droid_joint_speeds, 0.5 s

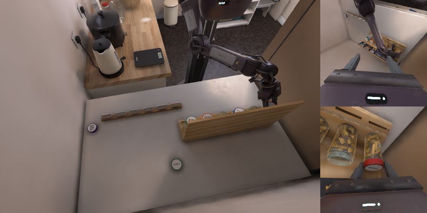R joints 43 -7 -46 62 -28 -58 48, 631 154 144, 52 31 -80, -51 86 0, 58. L joints 151 58 -84 138 -67 35 -152, 332 68 543, 47 -45 -76, -9 83 -54, 80. Torso joints 883. Base. Camera 971 -427 862, -50 1 -87, 10 99 -4

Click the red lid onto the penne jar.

[0.00, 0.00, 0.00, 0.00, 0.00, 0.00, 0.00, 0.31, 0.00, 0.00, 0.00, 0.00, 0.00, 0.00, 0.00, 0.27, 0.000, 0.000, 0.000, 0.000]
